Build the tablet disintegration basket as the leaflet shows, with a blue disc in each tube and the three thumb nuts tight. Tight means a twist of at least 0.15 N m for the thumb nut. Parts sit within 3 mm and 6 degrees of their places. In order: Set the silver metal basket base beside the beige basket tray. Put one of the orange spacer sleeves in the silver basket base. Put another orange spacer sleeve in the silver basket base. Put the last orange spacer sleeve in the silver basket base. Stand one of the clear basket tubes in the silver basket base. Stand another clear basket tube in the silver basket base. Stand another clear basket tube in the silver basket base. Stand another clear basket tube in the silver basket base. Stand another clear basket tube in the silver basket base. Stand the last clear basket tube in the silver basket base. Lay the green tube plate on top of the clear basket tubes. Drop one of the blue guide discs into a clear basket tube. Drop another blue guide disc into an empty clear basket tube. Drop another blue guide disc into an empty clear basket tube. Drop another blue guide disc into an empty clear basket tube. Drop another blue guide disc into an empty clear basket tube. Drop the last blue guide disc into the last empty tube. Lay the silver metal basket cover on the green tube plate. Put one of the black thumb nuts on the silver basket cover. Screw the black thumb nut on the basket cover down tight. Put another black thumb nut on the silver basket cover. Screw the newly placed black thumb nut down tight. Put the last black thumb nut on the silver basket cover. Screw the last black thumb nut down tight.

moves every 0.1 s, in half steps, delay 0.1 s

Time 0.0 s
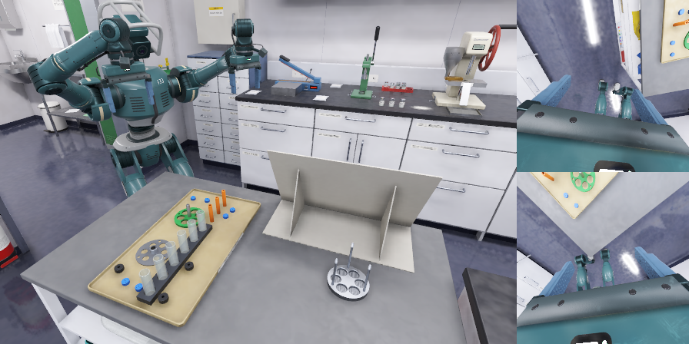C529 R403560473500600500424500435110e337539484 L491563536499600499424499435110e478541602

hold
R500496500 L500496500
R500488500e500488500 L500488500e500488500
R500476500e500474500 L500474500e501474502
R500464500e499462498 L500464500e501462502
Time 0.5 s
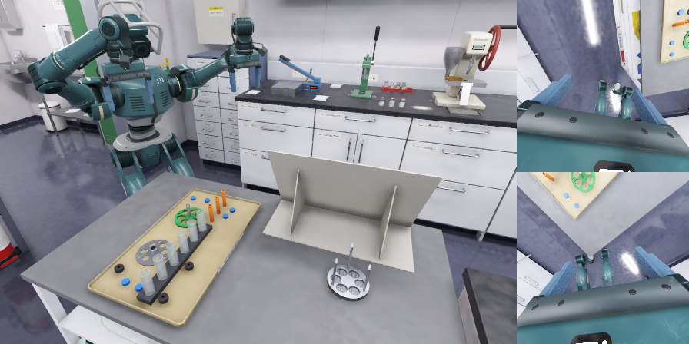C529 R403558473500600500424500435110e337538484 L491561536499600499424499436110e478540601

R500454500e500456500 L500454500e500456500
R500446500e504450503 L500446500e496450497
R500448500e504452503 L500448500e496452497
R500454500e501456502 L500454500e499456498
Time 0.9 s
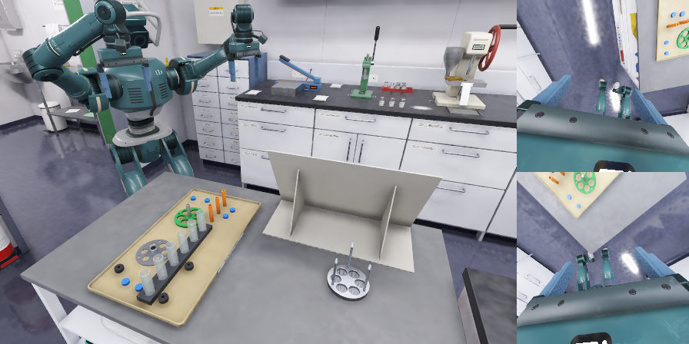C529 R403548473500600500424500435110e337529484 L491551536499600499424499435110e477531601

R500458500e500458500 L500458500e500458500
R500458500e500458500 L500460500e500458500
R500458500e500458500 L500458500e500458500
R500458500e500458500 L500458500e500458500
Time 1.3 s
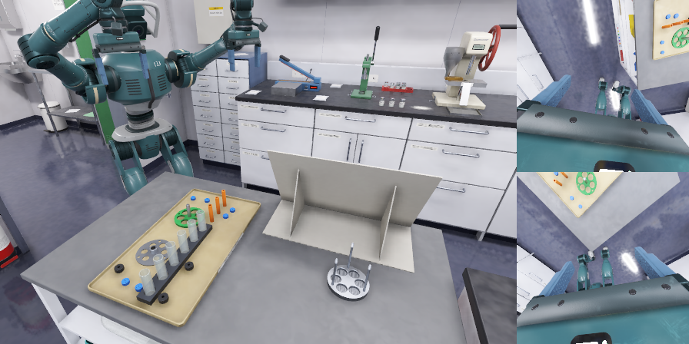C529 R403538473500600500424500435110e337519484 L491542536499600499424499435110e477522601

R500458500e500458500 L500458500e500458500
R500458500e500458500 L499460498e500460500
R500460500e499460498 L500460500e500460500
R500462500e499460498 L500462500e500460500
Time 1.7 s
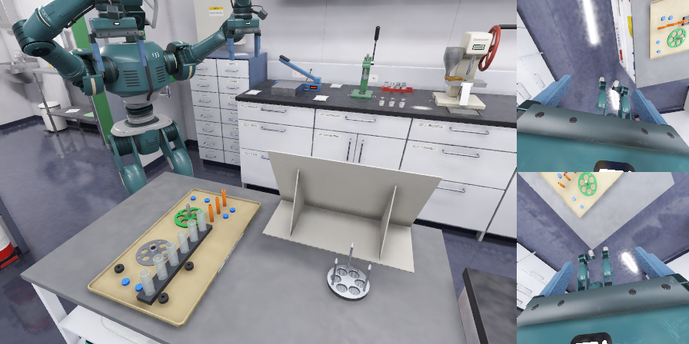C529 R403528473500600500424500435110e337508484 L491531536499600499424499436110e477510601

R500460500e500460500 L500460500e500460500
R500458500e500460500 L500458500e500460500
R500462500e499460498 L500462500e501460502
R500472500e495464496 L500472500e505464504
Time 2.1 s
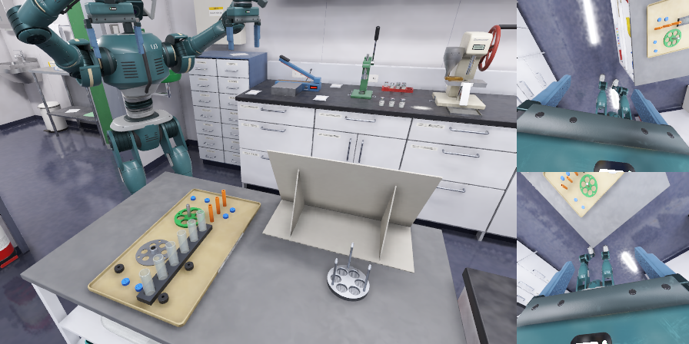C529 R403521473500600500424500435110e337502484 L491524536499600499424499436110e477504601

R500484500e495476496 L500484500e505478504
hold
hold
hold
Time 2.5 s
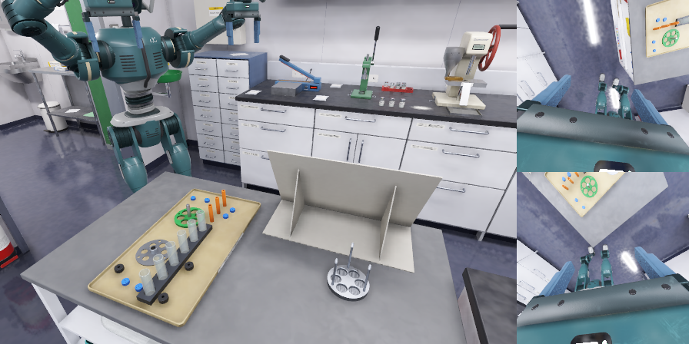C529 R403518473500600500424500435110e337496484 L491521536499600499424499436110e478499602

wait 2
L500498500
B502502500
B504505500
B507508500
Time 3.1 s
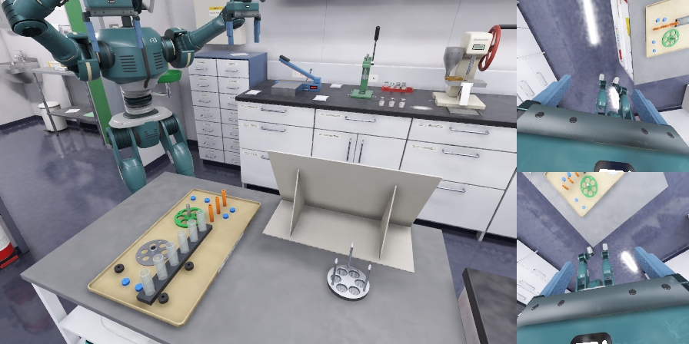C529 R403518473500600500424500435110e337497484 L491521536500600499424499435110e478499601

B509511500
B511514500
B513516499
B516519499
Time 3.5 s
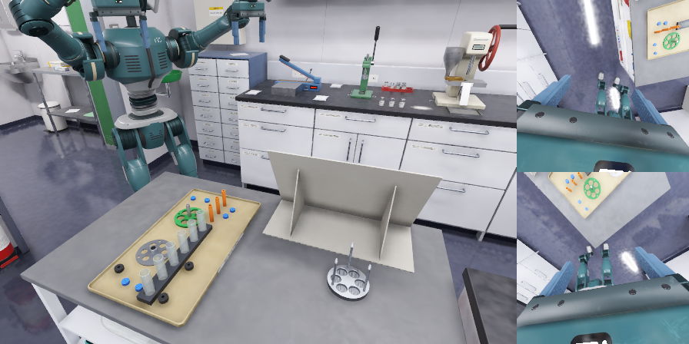C529 R410518473500600500424500435110e345497484 L498521536500600499424499436110e486499602

B518521500
B520524500
B521526500
B523528499
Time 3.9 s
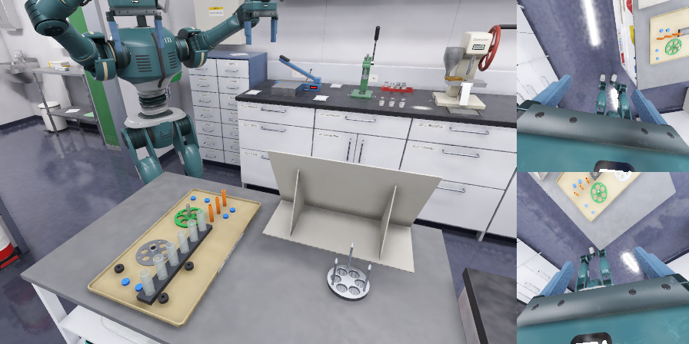C529 R421518473500600500424500435110e354497484 L509521536500600499424499436110e496499601

B525530499
B527532499
B528534500
B529535500
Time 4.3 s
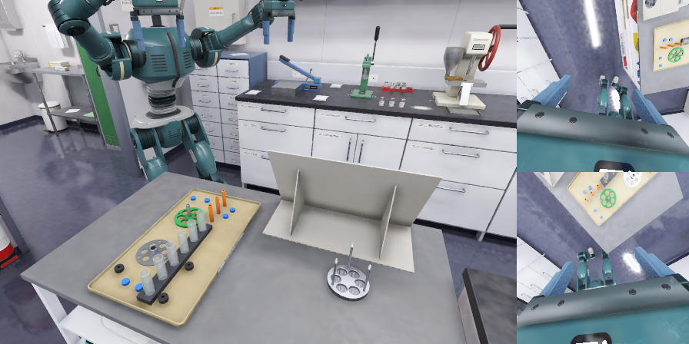C529 R437518473500600500424500435110e370497484 L525521536500600499423499436110e512499601

B530537499
B531538499
B532539499
B533539499
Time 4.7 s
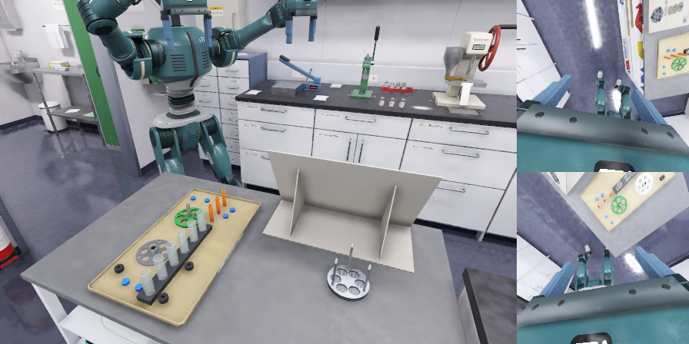C529 R460518474500600500424500435110e396497485 L548521536500600499423499436110e538499602

B533540499
B533540500
B533540500
B534540499
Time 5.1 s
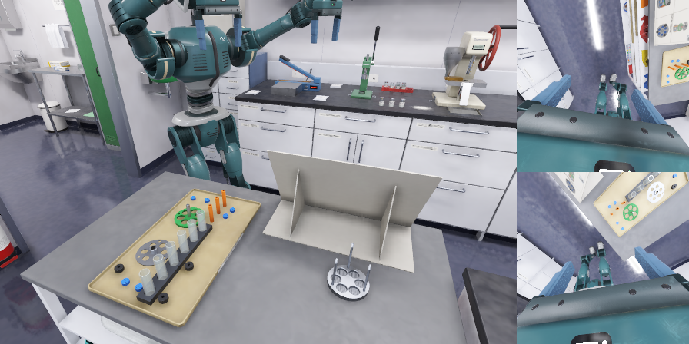C529 R482518474500600500424500435110e418497485 L570521536499600499423499436110e560499601

B533540499
B533540499
B532539499
B531538499
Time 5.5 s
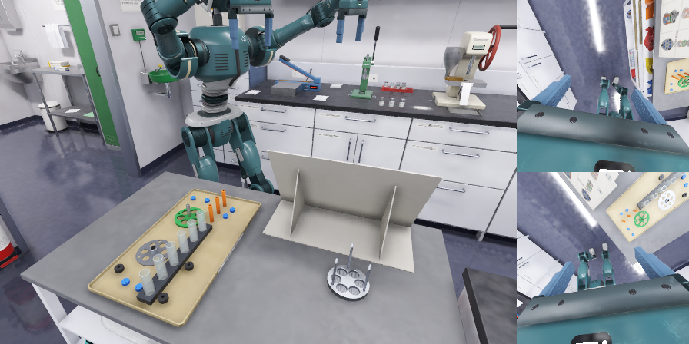C529 R501518474500600500423500436110e435497485 L590521536499600499423499436110e577499601

B530536500
B529535500
B528534499
B527532499
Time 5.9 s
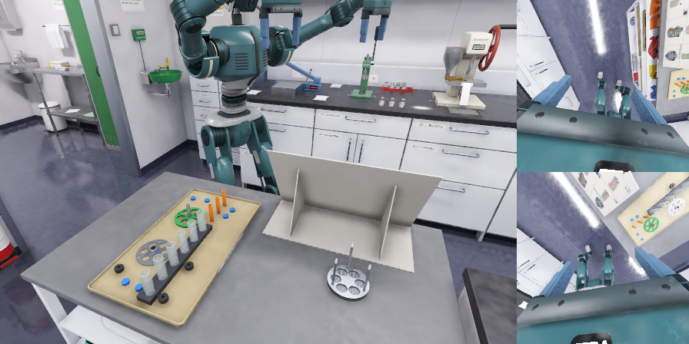C529 R522518474500600500423500436110e455497485 L610521535499600499423499436110e598499601

B525530499
B523528500
B522526500
B520524500
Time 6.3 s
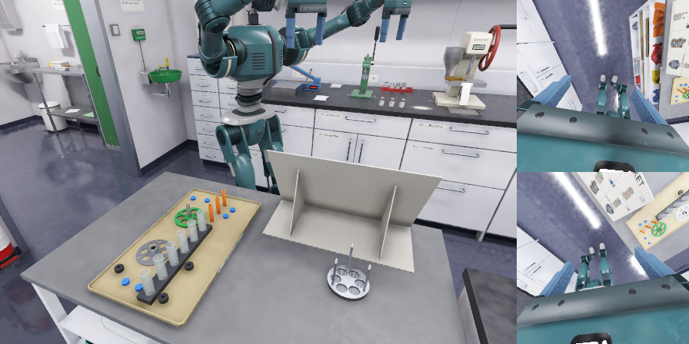C529 R540518474500600500423500436110e476497485 L629521535499600499423499437110e618499601

B518522499
B515519499
B513516500
B511513500
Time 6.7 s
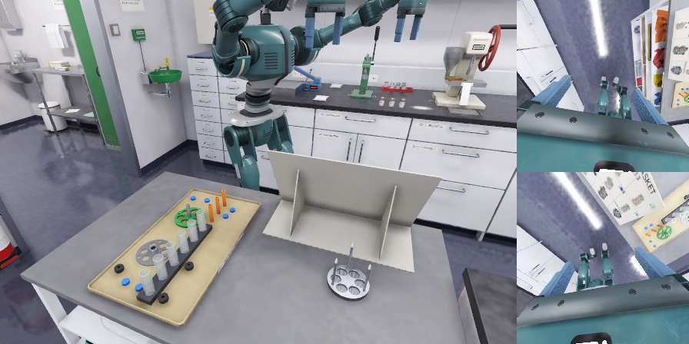C529 R551518474500600500423499436110e484497485 L640521535499600499423499437110e627499601

B509511500
B507508500
B504505500
hold
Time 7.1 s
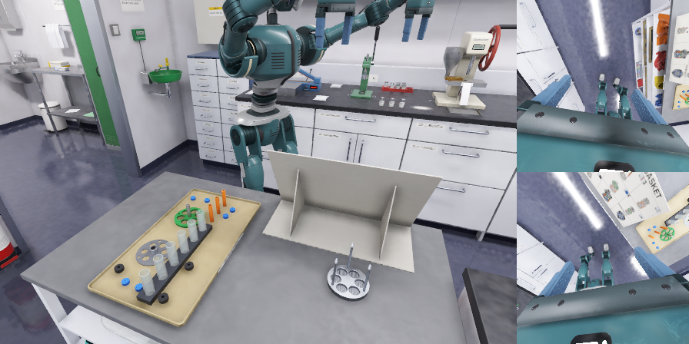C529 R557518474500600500423499436110e491497485 L646521535499600499423499437110e634499601

hold
hold
hold
hold
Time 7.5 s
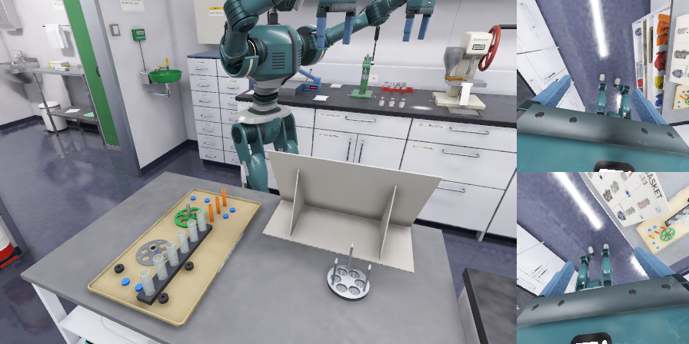C529 R557518474500600500423500436110e491497485 L646521535499600499423499437110e634499601

B502500501
B510499504
B521497508
B533495512
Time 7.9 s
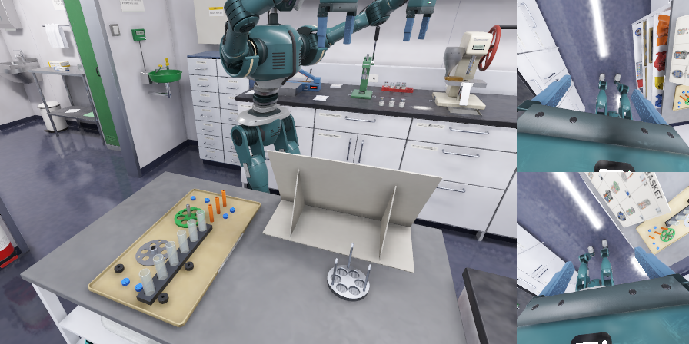C529 R559517472500600499424500435110e494496481 L648520535500600499423499436110e636499599

B544494516
B553494519
B559493521
B563493523
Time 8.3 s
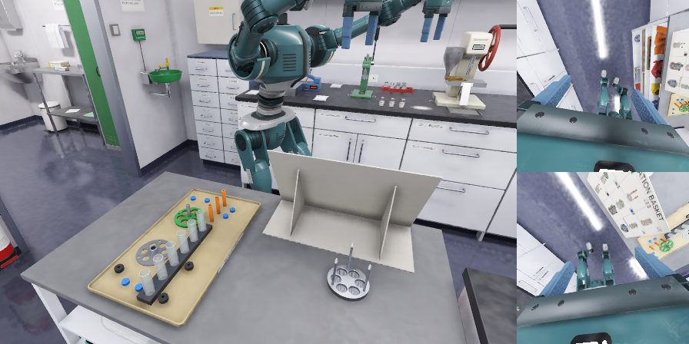C529 R576518457500600499427500432110e513497462 L662520524500600499426499432110e648499587

B565493524
B565493524
B562492523
B558493522
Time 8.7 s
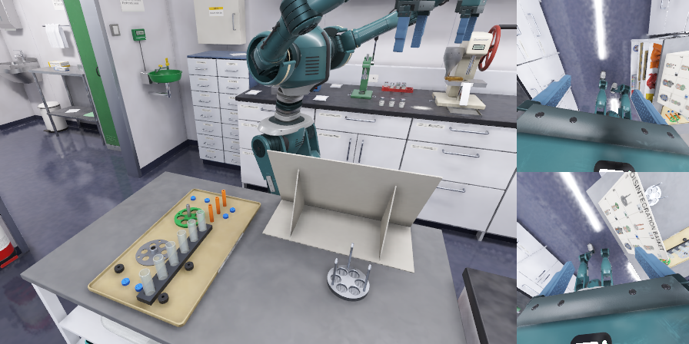C529 R599518441500600500431500427110e532497445 L680521512500600499431499428110e660499576

B551494519
B542495516
B532496512
B521497508
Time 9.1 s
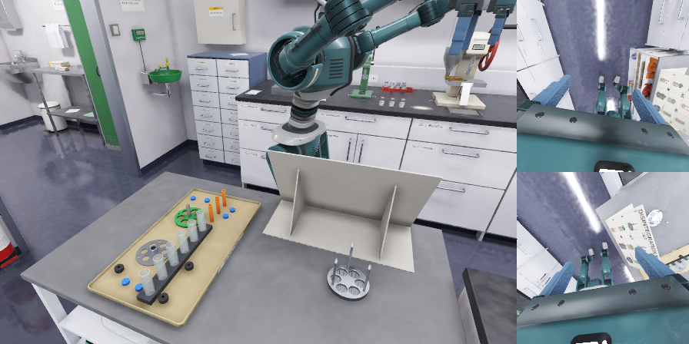C529 R623518426500600500436500423110e556497424 L699521502499600499435499424110e675499564

hold
hold
hold
hold
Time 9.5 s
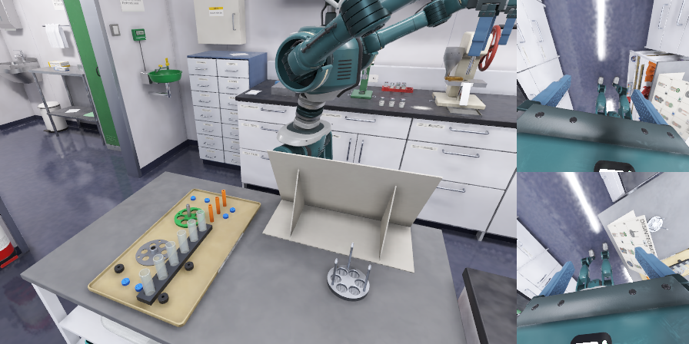C529 R625518424500600500437500423110e558496423 L701521501500600499436499423110e676499563

hold
hold
hold
hold
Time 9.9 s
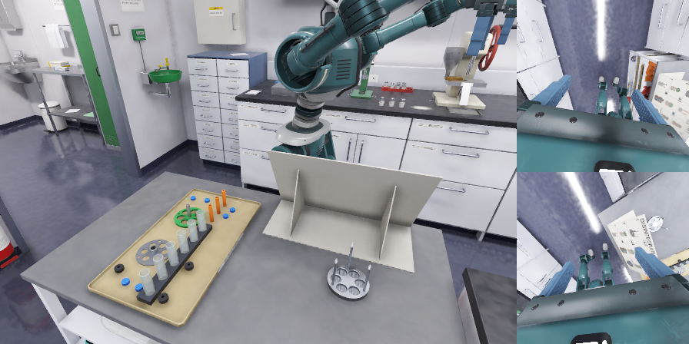C529 R626518424500600500437500423110e558497423 L701521501500600499436499423110e676499563

R487504488500502500490e482496496
R471512474500506500500e460492491
R446522456500512500500e433492487
R425530442500518500500e413492488
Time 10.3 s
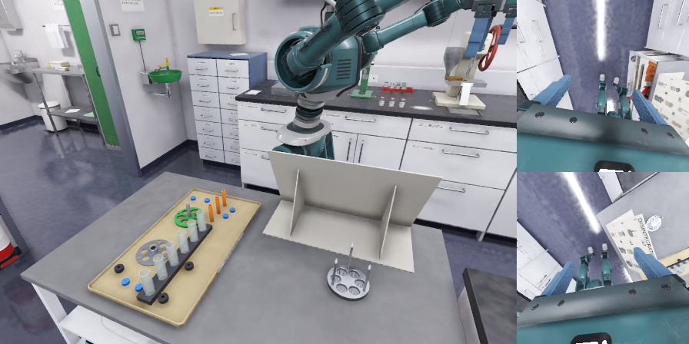C529 R623519421500600499435499424101e554496422 L701521501500600499436499423110e677499564

R416540433500522500500e404496488
R415546431500526500500e410514486
R416552433500530500500e419532483
R418558432500532500500e425542485
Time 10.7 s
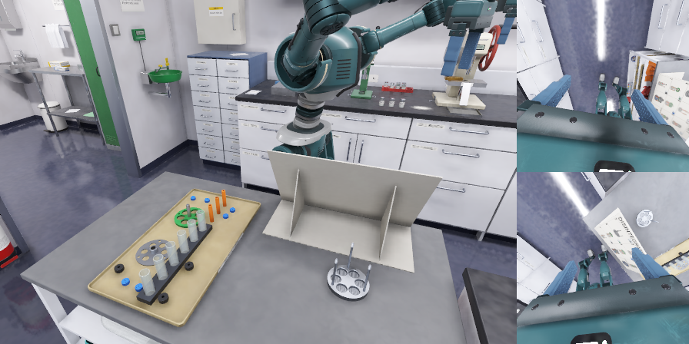C529 R604528406500600499422500437100e531498418 L701521501500600499436499423110e676499564

R419560434500534500500
R420564435500536500500
R423568438500536500500
R426572439501536502500
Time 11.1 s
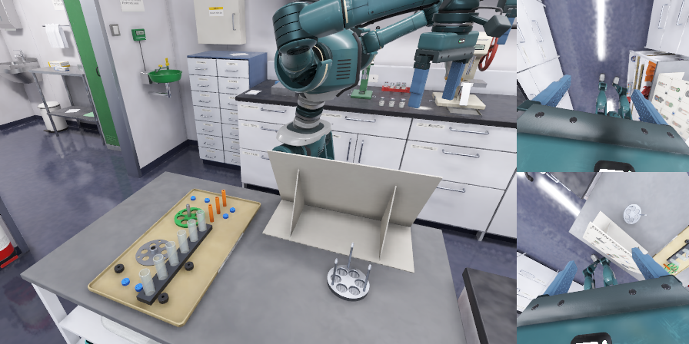C529 R587542392500600500409500459100e516508416 L701521501500600499436499423110e677499564

R429576440501538502500
R431580443500538500500
R432586447498536501500
R435588448498536501500
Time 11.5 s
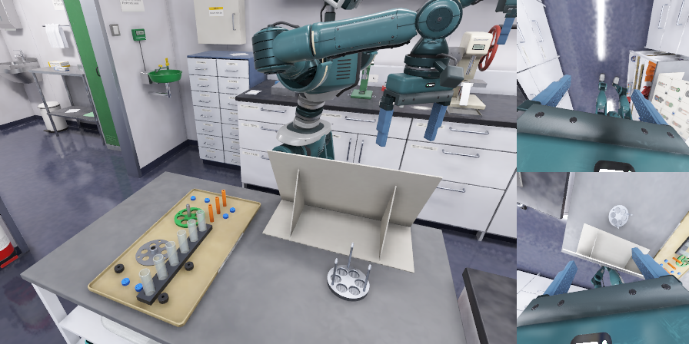C529 R572559379500600500401500486100e506518417 L701521501500600499436499423110e677499564

R441592451500534500500
R446596456500532500500
R450602460498530501500
R458606465498526501500
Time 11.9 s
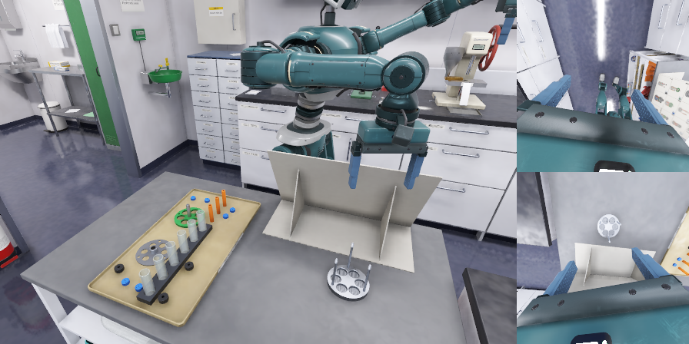C529 R559579369500600501401500511100e502525418 L701521501500600499436499423110e676499564

R468606473499522498500
R477602482499520498500
R486580489498512501500
R495552496498506501500
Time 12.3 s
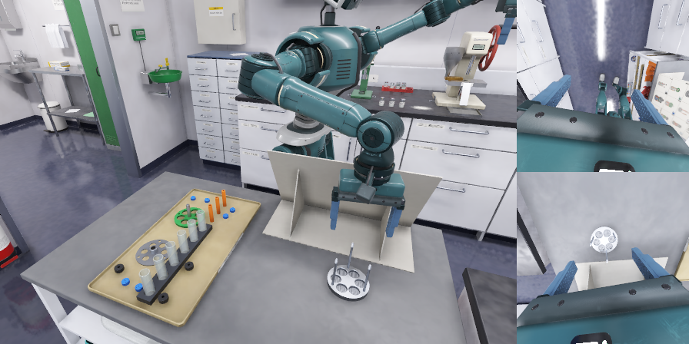C529 R553599364500600500403500526100e502529417 L701521501500600499436499423110e676499564

R500524500
hold
R500500500
hold
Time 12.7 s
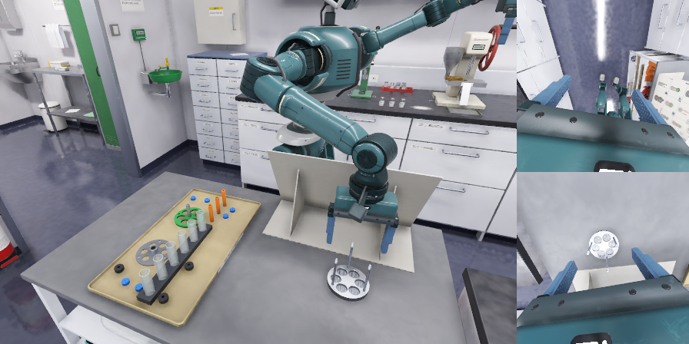C529 R553606364500600500404500528100e503530417 L701521501500600499436499423110e676499564

R500502500
R501514502
R502528504
R505544504
R505554506
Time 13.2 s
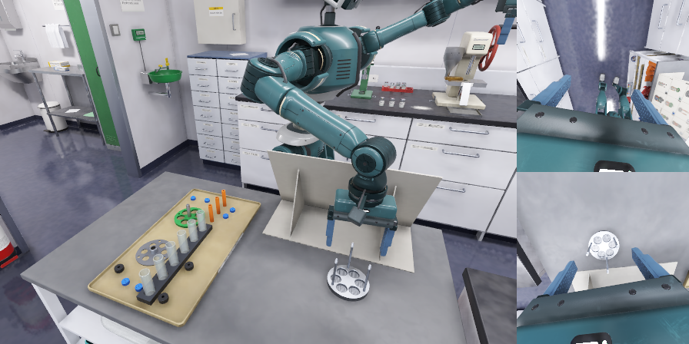C529 R553609364500600500404500528100e504530416 L701521501500600499436499423110e676499564

R503554505500498500500
R504550503
R503542501
R501534502
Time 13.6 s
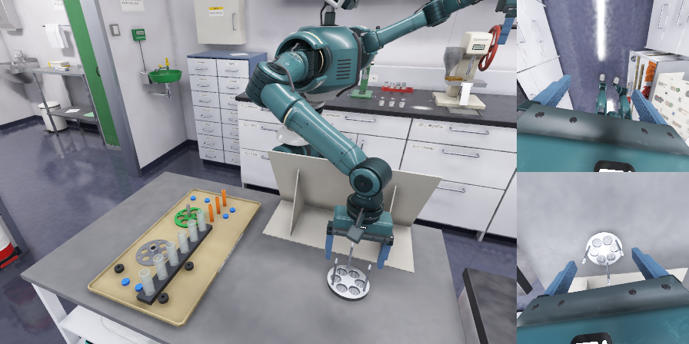C529 R554620365500600500404500527100e508533415 L701521501500600499436499423110e676499563

R500528500
R498528501
R500530500
R500530500
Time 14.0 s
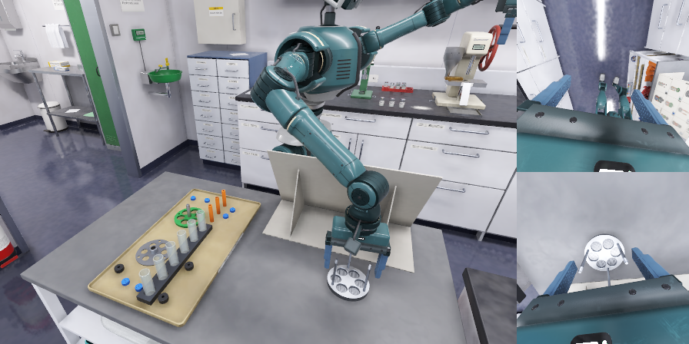C529 R554628365500600500404500527100e511536414 L701521501500600499436499423110e676499563

R500528500
R500522500
R500514500
hold
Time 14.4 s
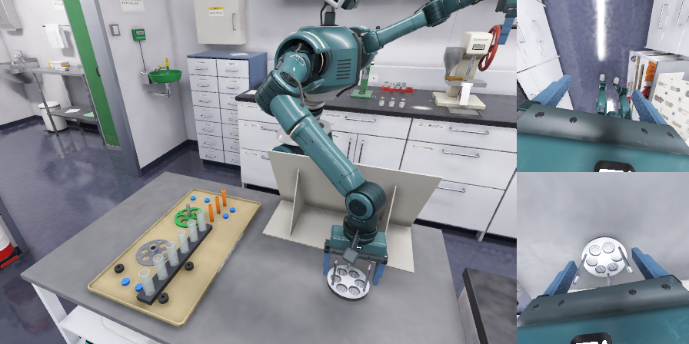C529 R554634365500600500404500527100e513538413 L701521501500600499436499423110e676499564

R500500500
hold
R500500500500500500471
R500500500
hold
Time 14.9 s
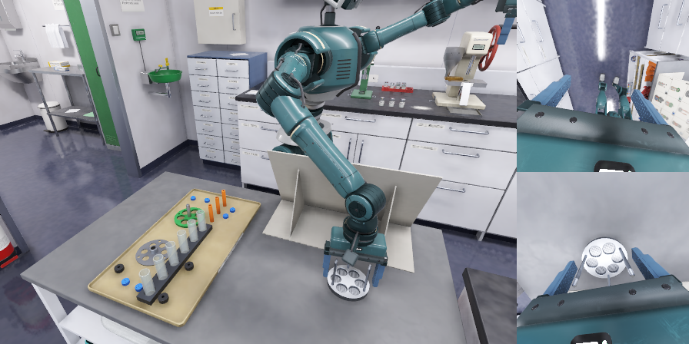C529 R554634365500600500404500527094e513538413 L701521501500600499436499423110e676499563

hold
hold
hold
R500498500
R500488500
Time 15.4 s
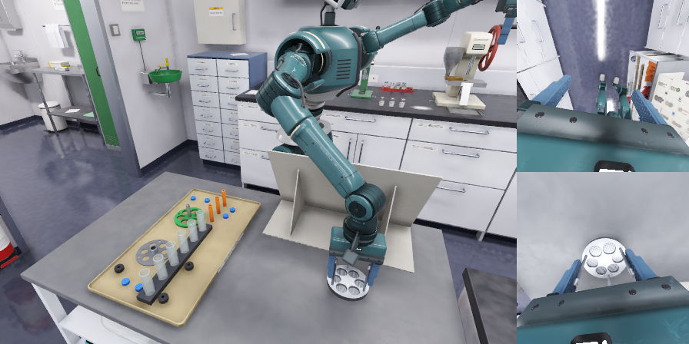C529 R554634365500600500404500527078e513538413 L701521501500600499436499423110e676499563

R500472500500500500490
R502446499
R503420501
R503402501
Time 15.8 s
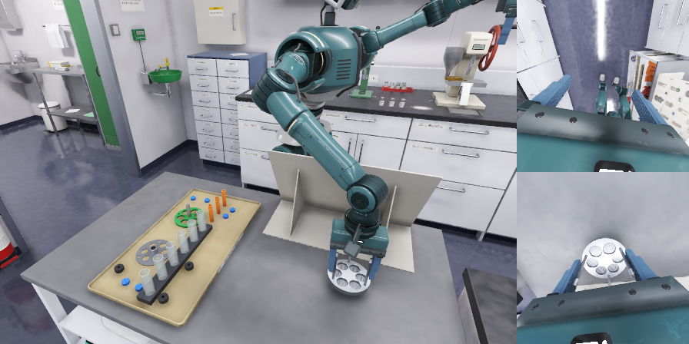C529 R554624365500600500404500527078e509534415 L701521501500600499436499423110e676499563

R501392502
R502386499
R502386499
R503386501
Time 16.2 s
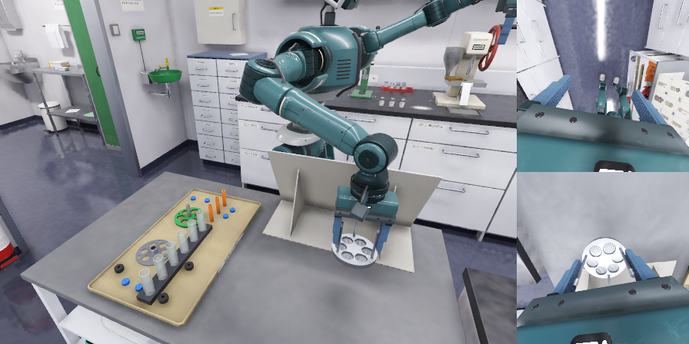C529 R554604365500600499404500527078e503531417 L701521501500600499436499423110e676499563

R501388502
R500400500
R501416502
R503440501
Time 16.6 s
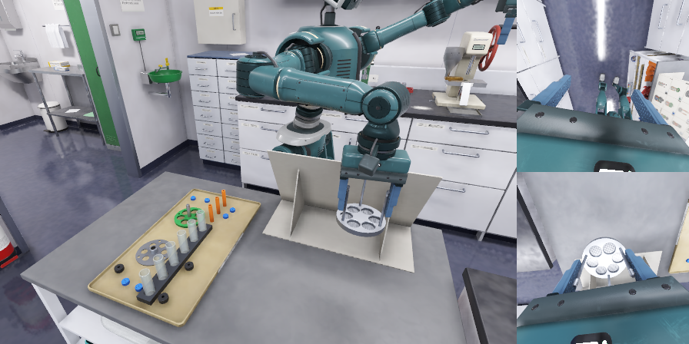C529 R554580365500600500404500527078e500528418 L701521501500600499436499423110e676499563

R502460499
R500478500
hold
hold
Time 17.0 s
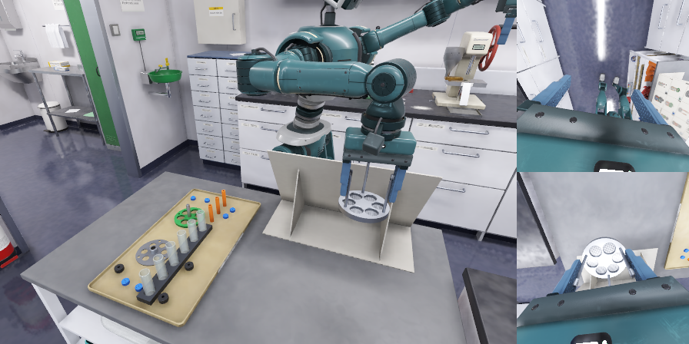C529 R554575365500600499404500527078e500527418 L701521501500600499436499423110e676499563

R501496502502500499500
hold
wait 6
B498500500
B494499500
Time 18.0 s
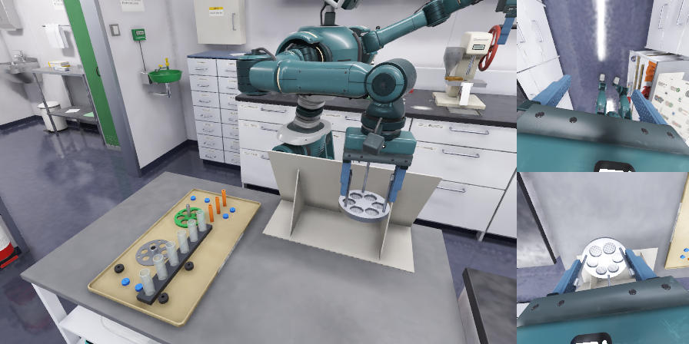C529 R554575365500600500404500527078e500527418 L701521501500600499436499423110e676499563

B488497500
B482496500
B475495500
B469493501
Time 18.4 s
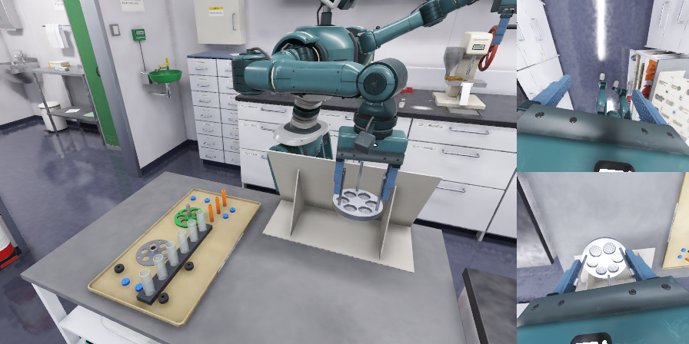C529 R549575368500600500404500527078e494527422 L696521504499600499436499423110e670499567

B464491501
B458491501
B453490500
B449489500
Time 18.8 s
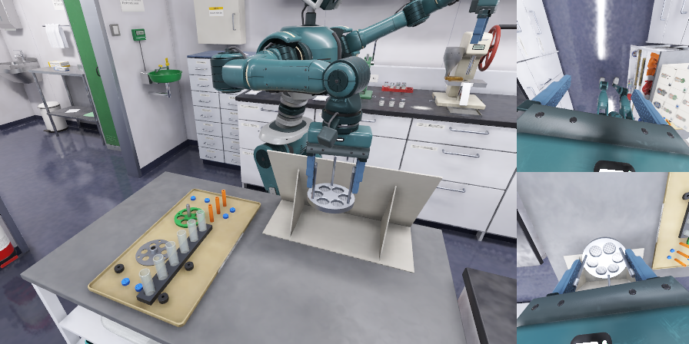C529 R534575375500600500404500527078e478527430 L681521512499600500436499423110e654499575

B445487501
B440486501
B437486501
B434486501
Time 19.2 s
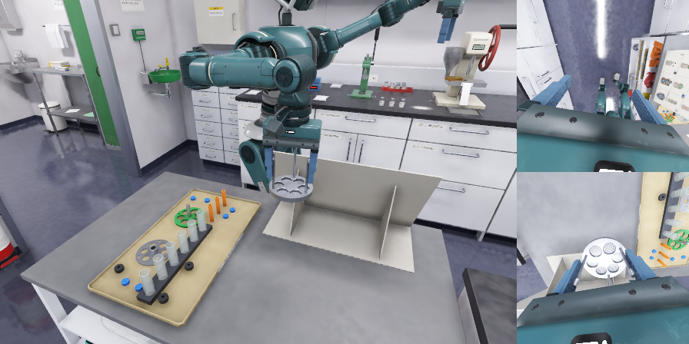C529 R512575387500600500404500527078e455527441 L659521523499600499436499423110e630499587

B432485501
B430484501
B428484501
B427484501
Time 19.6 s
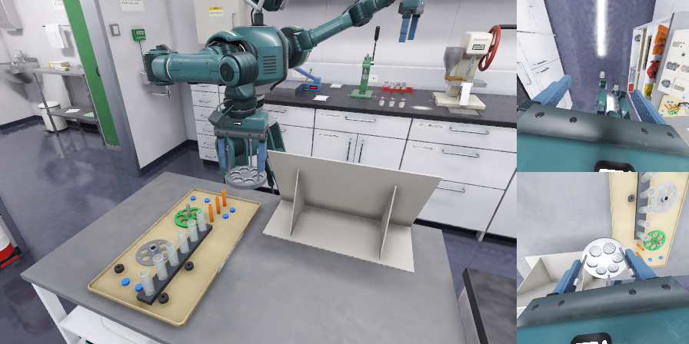C529 R485575400500600500404500526078e428527455 L632521537500600499437499423110e603499601

B427484501
B428484501
B429484501
B431484501
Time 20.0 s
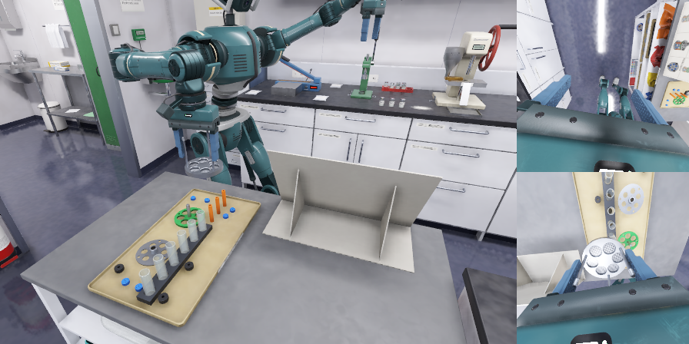C529 R457575415500600500403500526078e400527469 L603521552500600499437499422110e574499616

B433485501
B435486501
B438486501
B442487501
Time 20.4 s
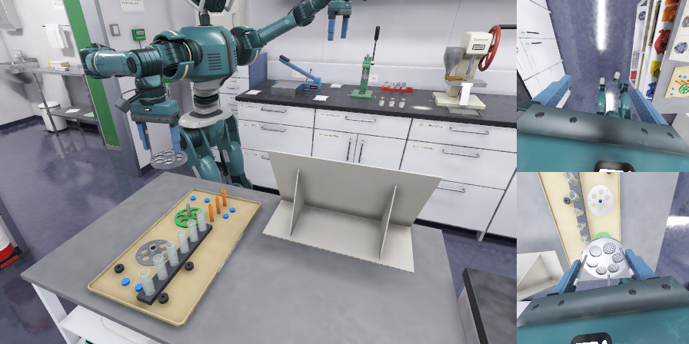C529 R431575428500600500403500526078e374527481 L577521566500600499437499422110e548499629

B446488501
B450489501
B455490501
B461491500
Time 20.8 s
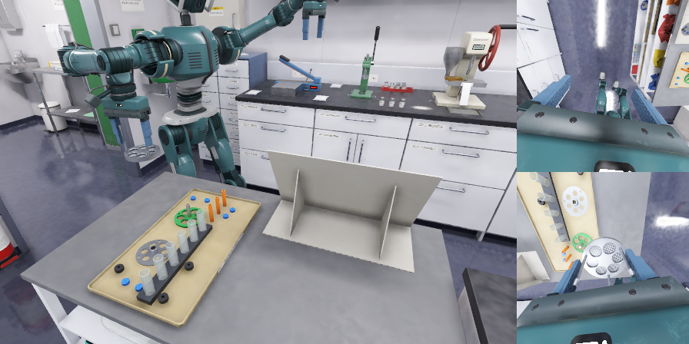C529 R411575438500600500403500526078e355527491 L556521576500600499437499422110e528499639

B466492500
B472494500
B478495501
B484497501
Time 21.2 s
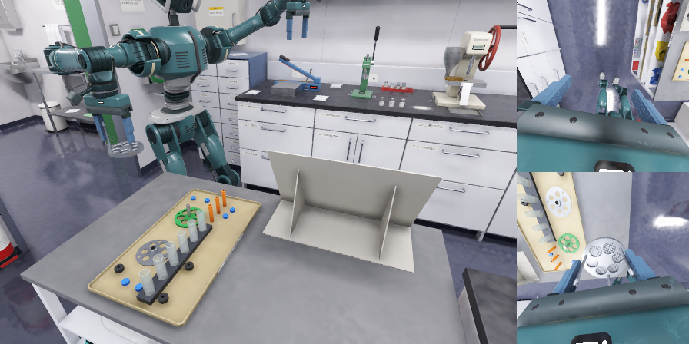C529 R399575444500600500403500525078e345527496 L544521582500600499437499422110e519499644

B490498500
hold
B499498501
B498496504
